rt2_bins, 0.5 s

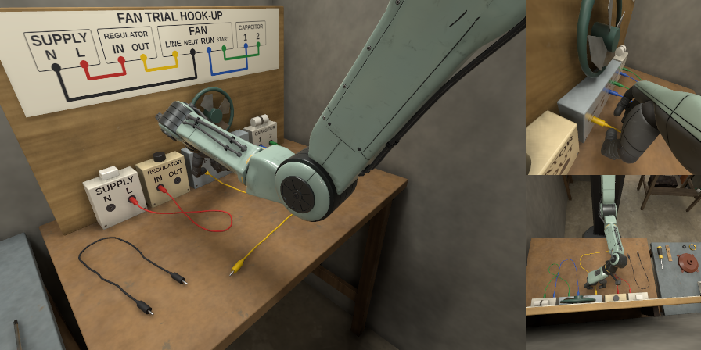R 710 57 69, 36 8 -93, 22 -98 0, 17, tips 22 31 129, 23 82 131, 8 53 89, -13 48 80. Base. Camera -18 317 465, 75 -46 -48, -54 -84 -4

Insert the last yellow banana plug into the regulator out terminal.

0 83 134 132 130 126 197 218 128 128 128 128 128 128 128 128 128 128 128 128 128 128 128
